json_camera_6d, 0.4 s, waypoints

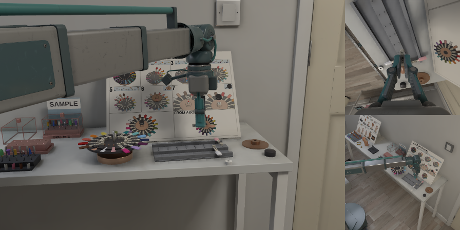R 79 18 874, 4 97 24, 21 -25 94, 6. Base. Camera 323, -1 -97 -25
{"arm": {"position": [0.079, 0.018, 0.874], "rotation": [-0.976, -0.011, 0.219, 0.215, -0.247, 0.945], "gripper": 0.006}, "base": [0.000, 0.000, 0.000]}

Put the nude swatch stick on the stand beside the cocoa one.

{"arm": {"position": [-0.022, 0.008, 0.840], "rotation": [-0.502, -0.150, 0.852, 0.864, -0.136, 0.485], "gripper": 0.004}, "base": [0.000, 0.000, 0.000]}
